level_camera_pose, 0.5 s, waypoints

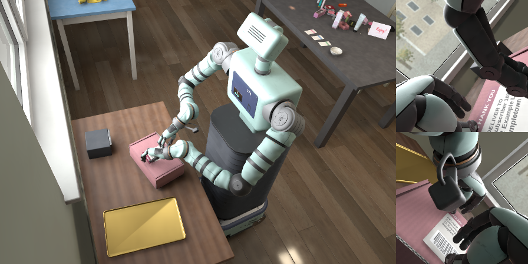R -56 1193 941, -17 98 -12, -80 -21 -56, 16, tips 13 25 104, 18 53 105, 3 53 105. L -132 1205 861, -41 91 2, 91 41 -6, 14, tips 13 -26 104, 18 -53 105, 3 -53 105. Base. Camera 1302, 6 75 65, 100 -8 0
R486798485483598488420479444016t500500500i500500500m500500500 L467801465459591502591541494014t500500500i500500500m500500500 B500500500

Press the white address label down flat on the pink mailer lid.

R486796486483598488420479444015t500501500 L467803465459591502591541494032t500518502m500499501
